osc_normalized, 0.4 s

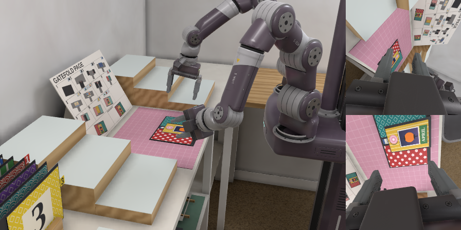R 469 -15 182, 15 -2 -99, -99 4 -15, 94. L 415 275 176, 71 -49 -51, 41 -29 86, 40. Base. Camera 189 1340 713, 21 -89 -41, -97 -23 2

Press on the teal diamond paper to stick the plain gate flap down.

[0.011, 0.302, -0.001, 0.002, -0.057, 0.011, -1.00, 0.000, 0.002, 0.000, 0.000, 0.000, 0.000, 0.15, 0.000, 0.000, 0.000]
